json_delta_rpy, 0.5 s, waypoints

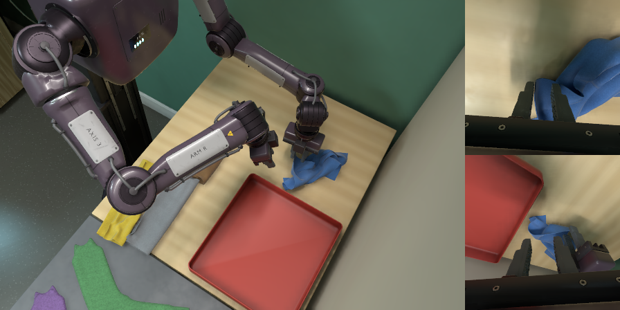R 467 39 951, 30 21 -93, -57 82 0, 30. L 515 157 829, 3 -7 -100, 99 12 3, 23. Base. Camera 656 -490 1957, -24 42 -88, 84 54 2

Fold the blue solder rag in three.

{"right": {"position": {"x": 0.2, "y": 0.0, "z": -0.1}}, "left": {"position": {"x": -2.4, "y": -10.9, "z": -0.9}, "rotation": {"roll": -1.9, "pitch": -0.4, "yaw": 9.2}}, "base": {"forward": -0.1, "left": -0.1, "turn_left": 0.0}}
